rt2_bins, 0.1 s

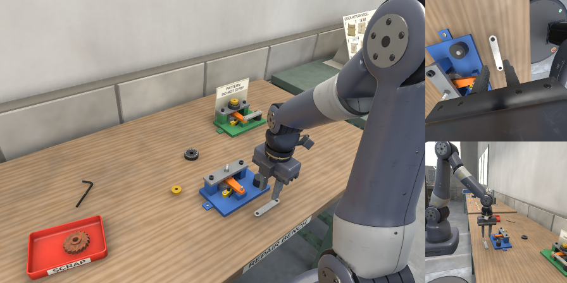R 358 -116 73, 0 0 -100, -100 -8 0, 31. Base. Camera 14 365 641, 63 -51 -59, -60 -80 5

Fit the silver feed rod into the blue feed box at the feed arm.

0 128 127 123 128 128 126 183 128 128 128
